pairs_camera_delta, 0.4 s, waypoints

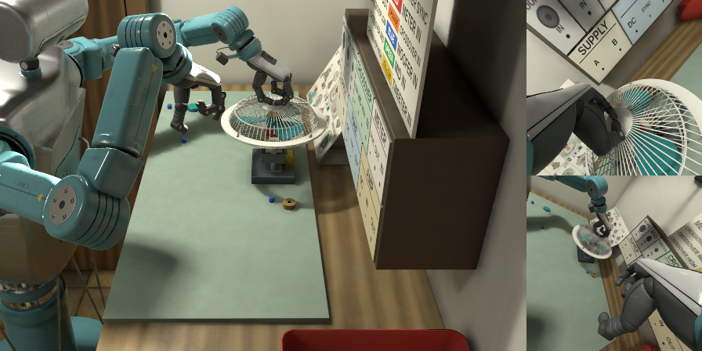R -114 -93 1108, -1 84 54, 71 -38 60, 40, tips 15 9 115, 15 84 117, 6 44 74. L 29 -169 1501, 4 86 52, -98 -7 19, 0, tips 17 -35 106, 19 -53 108, 6 -45 63. Base. Camera 1671, 1 -84 -54

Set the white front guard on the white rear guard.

R: position x=-1 y=+0 z=+1 grip=-1 thumb thumb_x=+0 thumb_y=+0 thumb_z=+0 middle middle_x=+0 middle_y=+0 middle_z=+1 | L: rotation rx=+0.3 ry=-0.3 rz=-0.3 grip=+6 thumb thumb_x=+0 thumb_y=+6 thumb_z=+0 index index_x=+0 index_y=-7 index_z=+0 middle middle_x=+0 middle_y=+0 middle_z=+1 | base forward=+0 left=+0 turn_left=+0.0
